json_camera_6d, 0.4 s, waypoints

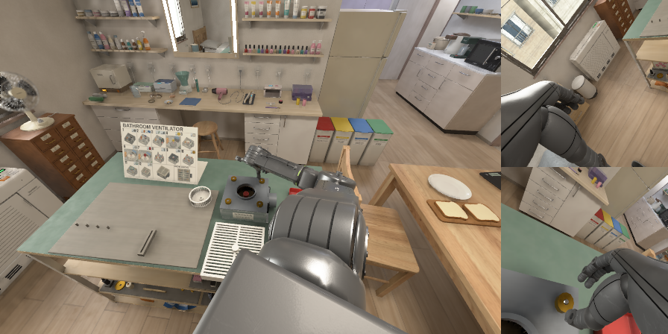R 54 34 874, 0 74 67, 52 -57 64, 38, tips 13 14 105, 20 65 105, 6 65 106, -9 33 56, -18 32 50. L -487 446 2, 0 74 67, 89 31 -35, 81, tips 13 10 103, 18 -89 104, 3 -90 105, -11 -90 102, -24 -88 86. Base. Head -62 42. Camera 754, 0 -74 -67
{"right": {"position": [0.054, 0.034, 0.874], "rotation": [-0.854, -0.349, 0.385, 0.520, -0.571, 0.636], "gripper": 0.038, "thumb": [0.013, 0.014, 0.105], "index": [0.020, 0.065, 0.105], "middle": [0.006, 0.065, 0.106], "ring": [-0.009, 0.033, 0.056], "little": [-0.018, 0.032, 0.050]}, "left": {"position": [-0.487, 0.446, 0.002], "rotation": [0.465, -0.593, 0.658, 0.886, 0.310, -0.346], "gripper": 0.081, "thumb": [0.013, 0.010, 0.103], "index": [0.018, -0.089, 0.104], "middle": [0.003, -0.090, 0.105], "ring": [-0.011, -0.090, 0.102], "little": [-0.024, -0.088, 0.086]}, "base": [0.000, 0.000, 0.000], "head": [-1.089, 0.732]}

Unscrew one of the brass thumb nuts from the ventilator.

{"right": {"position": [0.053, 0.064, 0.901], "rotation": [-0.855, -0.349, 0.385, 0.519, -0.571, 0.636], "gripper": 0.039, "thumb": [0.013, 0.015, 0.104], "index": [0.020, 0.065, 0.106], "middle": [0.005, 0.065, 0.106], "ring": [-0.009, 0.033, 0.056], "little": [-0.018, 0.032, 0.049]}, "left": {"position": [-0.487, 0.446, 0.002], "rotation": [0.465, -0.592, 0.658, 0.886, 0.311, -0.346], "gripper": 0.081, "thumb": [0.013, 0.010, 0.103], "index": [0.018, -0.089, 0.104], "middle": [0.003, -0.090, 0.105], "ring": [-0.011, -0.090, 0.102], "little": [-0.024, -0.088, 0.086]}, "base": [0.000, 0.000, 0.000], "head": [-1.087, 0.732]}
